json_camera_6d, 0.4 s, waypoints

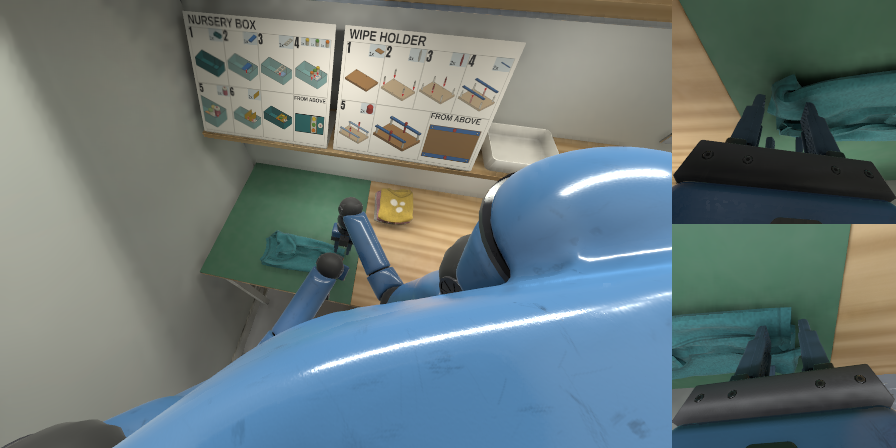R 24 101 885, -10 67 73, 98 20 -5, 36. L 1 170 843, 8 24 97, -89 -42 18, 46. Base. Camera 856, 0 -49 -87
{"right": {"position": [0.024, 0.101, 0.885], "rotation": [0.184, -0.712, 0.678, 0.978, 0.205, -0.050], "gripper": 0.036}, "left": {"position": [0.001, 0.170, 0.843], "rotation": [-0.446, 0.877, -0.177, -0.891, -0.417, 0.176], "gripper": 0.046}, "base": [0.000, 0.000, 0.000]}

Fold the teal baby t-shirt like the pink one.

{"right": {"position": [0.024, 0.107, 0.896], "rotation": [0.184, -0.712, 0.677, 0.977, 0.205, -0.050], "gripper": 0.036}, "left": {"position": [0.001, 0.177, 0.855], "rotation": [-0.444, 0.878, -0.176, -0.892, -0.416, 0.176], "gripper": 0.046}, "base": [0.000, 0.000, 0.000]}
